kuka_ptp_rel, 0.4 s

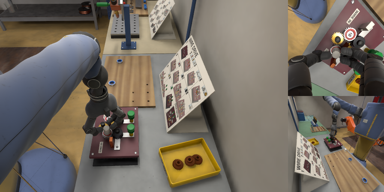R joints 119 49 -119 131 -73 11 148, 579 -257 103, -1 1 -100, 94 34 0, 24, tips 0 -24 158, 15 22 160, -15 22 161. Torso joints 608. Base. Camera 590 -725 730, 21 67 -71, 96 -29 1

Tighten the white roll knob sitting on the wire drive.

PTP_REL {A1 0.93, A2 -0.41, A3 -1.27, A4 0.05, A5 0.66, A6 0.06, A7 -40.98}
GRIP(23.5)
